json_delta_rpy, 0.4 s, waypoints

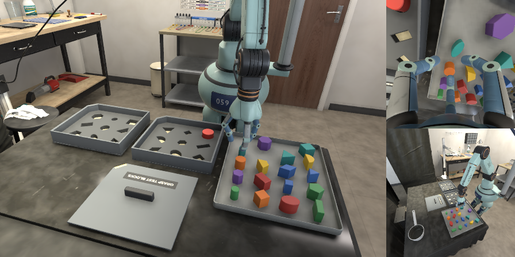R 394 104 836, -1 0 -100, 20 98 0, 48, tips 0 -32 146, 28 16 147, -28 16 146. Base. Camera 1091 143 1280, -83 -23 -51, -29 96 3

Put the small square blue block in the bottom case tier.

{"arm": {"position": {"x": 91.9, "y": 137.0, "z": -7.1}, "rotation": {"roll": 0.0, "pitch": -0.8, "yaw": -3.5}, "thumb": {"thumb_x": 0.0, "thumb_y": -0.1, "thumb_z": 0.0}, "index": {"index_x": -0.4, "index_y": -0.8, "index_z": -0.1}, "middle": {"middle_x": -0.1, "middle_y": 0.1, "middle_z": -0.1}}, "base": {"forward": -0.2, "left": 0.0, "turn_left": 0.0}}
